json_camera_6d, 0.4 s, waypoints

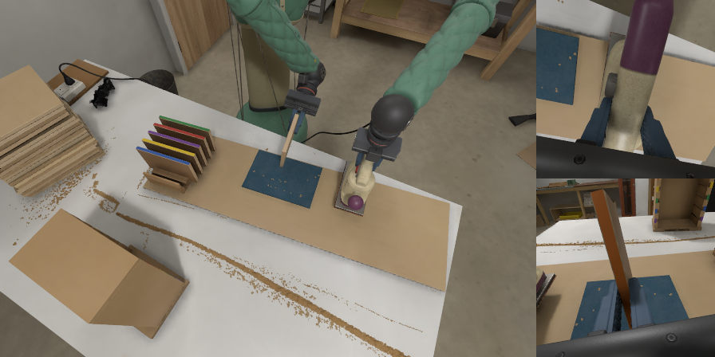R 82 -162 892, -33 93 -16, -95 -32 6, 11. L 284 -42 794, 3 49 87, 93 29 -20, 34. Base. Camera 1669, -3 -49 -87
{"right": {"position": [0.082, -0.162, 0.892], "rotation": [-0.005, -0.168, -0.986, -0.945, -0.320, 0.060], "gripper": 0.011}, "left": {"position": [0.284, -0.042, 0.794], "rotation": [0.354, -0.820, 0.449, 0.935, 0.294, -0.200], "gripper": 0.034}, "base": [0.000, 0.000, 0.000]}

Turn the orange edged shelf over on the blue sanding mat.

{"right": {"position": [0.083, -0.142, 0.927], "rotation": [0.646, 0.091, -0.758, -0.691, -0.354, -0.631], "gripper": 0.000}, "left": {"position": [0.284, -0.045, 0.789], "rotation": [0.354, -0.820, 0.450, 0.935, 0.294, -0.200], "gripper": 0.024}, "base": [0.000, 0.000, 0.000]}
